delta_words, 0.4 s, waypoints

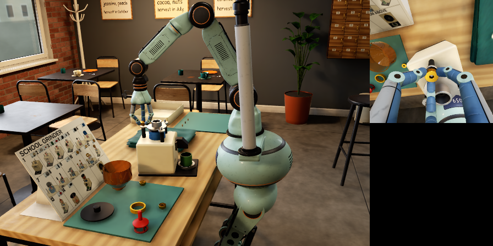R -209 500 1481, 0 100 -1, 84 0 54, 22, tips 0 -19 146, 16 10 146, -17 9 146. Base. Camera 738, -1 33 94, 100 3 0

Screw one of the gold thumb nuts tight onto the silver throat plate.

R down 1 cw 23 open 2t500498500i502501500m498501500
